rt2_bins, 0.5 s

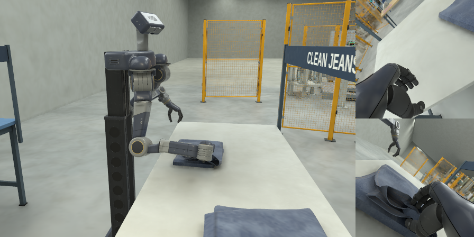R 371 -119 55, 0 57 -82, 0 82 57, 31, tips 15 23 124, 21 70 126, 4 69 125, -13 70 123, -29 73 110. L 128 466 88, 0 -1 -100, -100 0 0, 37, tips 15 -21 124, 21 -73 126, 4 -73 126, -12 -73 122, -28 -75 109. Base. Camera 444 -1530 616, -14 96 -25, 99 15 0

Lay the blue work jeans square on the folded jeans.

0 128 125 128 114 127 126 144 128 130 129 128 128 128 128 127 129 127 132 127 128 129 128 128 128 128 128 128 128 156 128 128 128 128 128 128 128 128 128 128 128 128 128 128 128 128 128 128
